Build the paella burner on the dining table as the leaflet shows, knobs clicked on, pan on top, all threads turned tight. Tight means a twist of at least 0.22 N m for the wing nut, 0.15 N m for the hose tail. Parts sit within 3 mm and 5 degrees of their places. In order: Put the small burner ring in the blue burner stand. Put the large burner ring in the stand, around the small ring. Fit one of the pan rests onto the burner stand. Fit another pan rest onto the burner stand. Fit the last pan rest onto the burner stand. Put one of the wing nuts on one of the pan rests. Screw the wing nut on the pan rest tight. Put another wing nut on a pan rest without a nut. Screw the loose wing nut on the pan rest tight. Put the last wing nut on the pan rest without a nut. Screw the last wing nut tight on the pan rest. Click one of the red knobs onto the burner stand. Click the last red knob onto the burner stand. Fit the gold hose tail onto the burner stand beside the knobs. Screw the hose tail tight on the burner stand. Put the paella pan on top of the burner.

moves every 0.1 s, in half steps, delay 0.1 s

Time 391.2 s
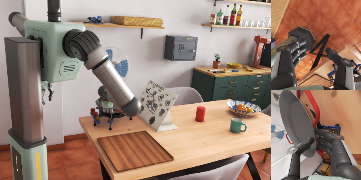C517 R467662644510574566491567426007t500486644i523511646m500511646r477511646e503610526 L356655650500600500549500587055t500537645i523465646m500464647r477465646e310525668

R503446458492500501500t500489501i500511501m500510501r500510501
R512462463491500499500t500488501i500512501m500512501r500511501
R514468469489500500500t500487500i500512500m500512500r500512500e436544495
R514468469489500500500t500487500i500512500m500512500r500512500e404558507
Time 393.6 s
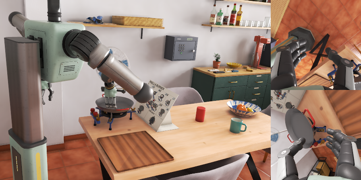C517 R473641625511584553490554416059t500460645i523538647m500537647r477538647e517596536 L356655650500600500549500587055t500537645i523465646m500464647r477465646e310525668

hold
hold
hold
hold
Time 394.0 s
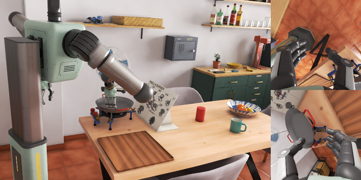C517 R473641625511584553490554416059t500460645i523538647m500537647r477538647e517596536 L356655650500600500549500587055t500537645i523465646m500464647r477465646e310525668

done
